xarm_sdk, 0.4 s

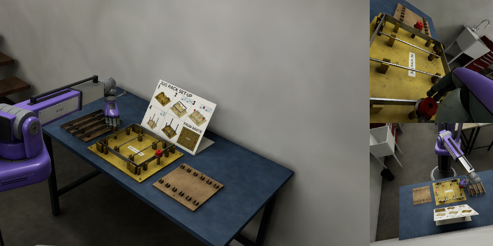R 554 312 81, 1 0 -100, -18 -98 0, 39, tips 15 20 122, 21 74 123, 4 75 123, -13 74 120, -28 76 107. Base. Camera -5 -1280 1105, 46 73 -50, 87 -49 9
arm.set_servo_cartesian([553.7, 312.1, 81.5, -179.8, -0.5, -10.3])
arm.set_gripper_position(356)
arm.move_thumb(14.9, 20.5, 121.9)
arm.move_index(21.3, 74.4, 123.1)
arm.move_middle(4.0, 74.6, 122.9)
arm.move_ring(-12.6, 74.5, 119.8)
arm.move_little(-27.9, 76.4, 107.4)
base.move(0.0, 0.0, 0.0)

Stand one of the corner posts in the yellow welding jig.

arm.set_servo_cartesian([538.1, 341.6, 114.9, -179.9, -0.5, -1.4])
arm.set_gripper_position(223)
arm.move_thumb(15.0, 27.9, 121.9)
arm.move_index(21.3, 65.2, 123.1)
arm.move_middle(4.0, 66.0, 122.9)
arm.move_ring(-12.6, 66.3, 119.8)
arm.move_little(-27.9, 67.1, 107.4)
base.move(-0.1, 0.0, 0.0)
